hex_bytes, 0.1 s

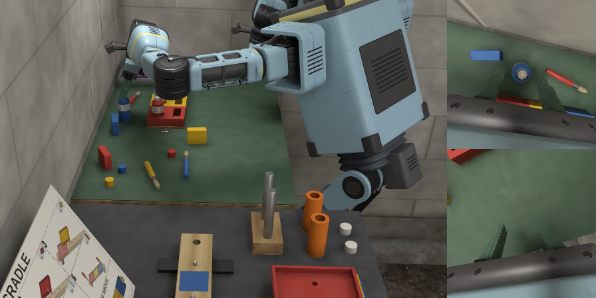R 101 756 1776, -26 97 4, 15 0 99, 54. L -292 792 1708, -31 95 -1, 0 1 100, 56. Base. Camera 898, 2 50 86, 100 -3 0

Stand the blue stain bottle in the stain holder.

8008008008008008008177F380283F8008008007CC800800800
